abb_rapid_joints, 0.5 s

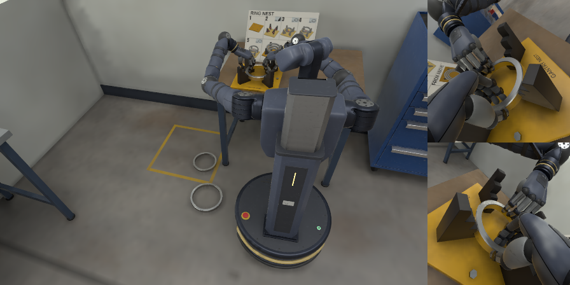R joints 79 -1 -60 60 88 -71 -38, 585 150 780, 5 14 -99, 1 99 14, 14, tips 14 34 125, 17 62 126, 4 63 125, -12 69 122, -27 58 109. L joints 69 43 -39 65 103 -100 -70, 590 286 779, 5 -13 -99, 3 99 -13, 14, tips 16 -32 125, 24 -60 125, 6 -61 125, -11 -68 121, -27 -58 109. Torso joints 419. Base. Camera -802 100 1624, 66 21 -72, 22 -97 -8
T_ROB_R: MoveAbsJ [79.0,-0.6,-59.8,59.5,88.5,-71.4,-37.5], vmax, fine, tool0;
T_ROB_R: g_MoveTo 13.6;
T_ROB_R: Set_thumb [14.1,34.0,125.0];
T_ROB_R: Set_index [16.7,61.7,125.6];
T_ROB_R: Set_middle [4.1,63.4,125.0];
T_ROB_R: Set_ring [-12.3,69.4,121.9];
T_ROB_R: Set_little [-27.1,58.2,108.6];
T_ROB_L: MoveAbsJ [69.2,42.6,-39.4,64.7,102.9,-100.1,-70.2], vmax, fine, tool0;
T_ROB_L: g_MoveTo 13.6;
T_ROB_L: Set_thumb [16.3,-31.8,124.8];
T_ROB_L: Set_index [24.3,-59.6,125.2];
T_ROB_L: Set_middle [5.7,-61.2,124.6];
T_ROB_L: Set_ring [-10.8,-68.5,121.2];
T_ROB_L: Set_little [-27.2,-58.5,109.2];
Set_torso [419.1];
Set_base [0.0,0.0,0.0];

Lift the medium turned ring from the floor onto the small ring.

T_ROB_R: MoveAbsJ [85.5,3.7,-56.5,66.3,92.3,-78.3,-30.0], vmax, fine, tool0;
T_ROB_R: g_MoveTo 39.7;
T_ROB_R: Set_thumb [15.1,19.6,124.7];
T_ROB_R: Set_index [19.5,74.0,125.5];
T_ROB_R: Set_middle [4.0,74.9,124.9];
T_ROB_R: Set_ring [-12.4,79.3,121.9];
T_ROB_R: Set_little [-27.1,75.5,109.3];
T_ROB_L: MoveAbsJ [76.8,42.1,-38.7,69.6,106.3,-104.6,-58.5], vmax, fine, tool0;
T_ROB_L: g_MoveTo 39.2;
T_ROB_L: Set_thumb [15.2,-19.2,124.7];
T_ROB_L: Set_index [22.1,-73.9,125.7];
T_ROB_L: Set_middle [4.7,-73.2,125.5];
T_ROB_L: Set_ring [-12.0,-78.4,121.3];
T_ROB_L: Set_little [-27.7,-75.7,109.2];
Set_torso [420.0];
